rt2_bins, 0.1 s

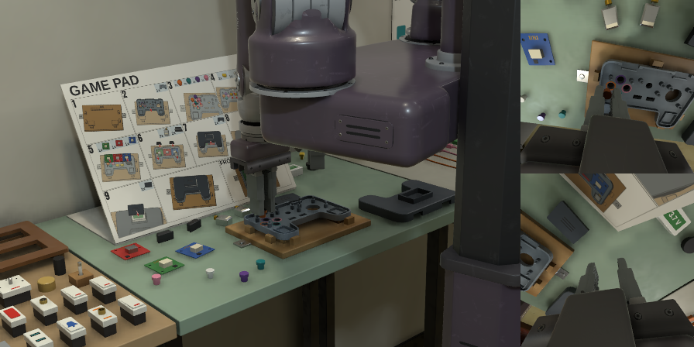R 362 -274 69, 0 1 -100, 65 -76 -1, 32. L 308 -31 61, 0 0 -100, -23 -97 0, 13. Base. Camera -493 962 546, 60 -74 -32, -78 -62 -4

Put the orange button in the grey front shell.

0 133 122 128 128 128 121 169 128 127 128 128 128 128 232 128 128 128
